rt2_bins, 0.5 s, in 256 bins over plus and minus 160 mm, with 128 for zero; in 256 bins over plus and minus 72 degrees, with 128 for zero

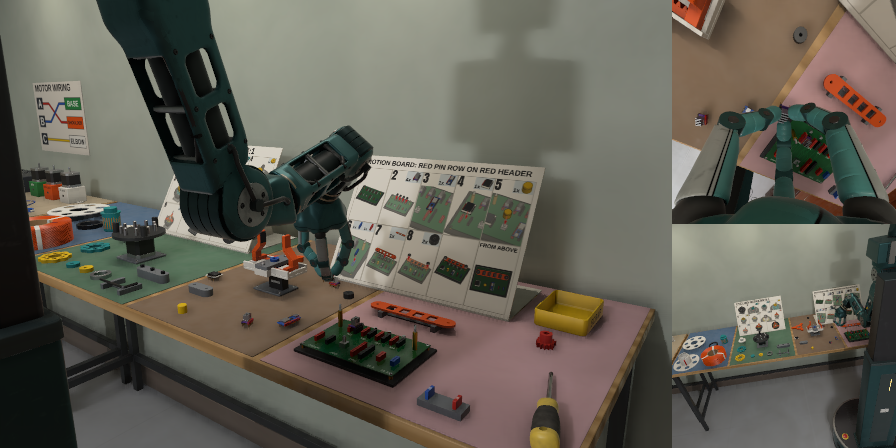R 477 124 95, 20 5 -98, 17 -99 -1, 9, tips 0 -12 152, 13 7 152, -10 6 152. Base. Camera -202 -520 414, 72 66 -24, 67 -74 -2

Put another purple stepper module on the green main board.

0 127 114 137 127 115 140 255 128 128 128 128 128 128 128 128 128 128 128 128
